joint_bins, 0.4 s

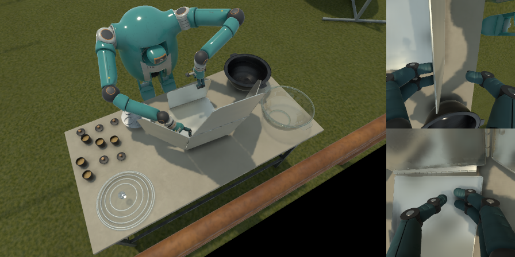R joints 77 33 -82 71 -107 31 -33, 600 13 28, 38 49 -79, 14 -87 -47, 11, tips 0 -15 145, 12 13 147, -12 14 146. L joints 106 70 -94 121 -70 77 -114, 341 187 209, -22 1 -98, -97 3 22, 46, tips 0 32 129, 12 -31 131, -12 -31 131. Torso joints 468. Base. Camera 1191 -214 1185, -48 21 -85, 41 91 0

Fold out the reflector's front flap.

127 127 128 126 129 128 126 60 128 128 128 128 128 128 128 127 129 127 150 123 169 144 126 139 91 128 128 128 128 130 128 128 128 128 129 128 128 128
